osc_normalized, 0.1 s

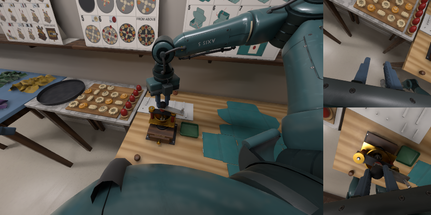R 412 -141 218, 0 1 -100, 9 -100 -1, 27. L 395 325 281, 48 -15 -86, -30 -95 0, 32. Base. Head -20 46. Camera 106 -27 530, 66 -24 -72, -34 -94 0

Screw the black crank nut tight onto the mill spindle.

[0.000, 0.000, 0.000, 0.000, 0.002, -0.321, 0.61, 0.000, 0.000, 0.000, 0.000, 0.000, 0.000, 0.41, 0.000, 0.000, 0.000, 0.000, 0.000]
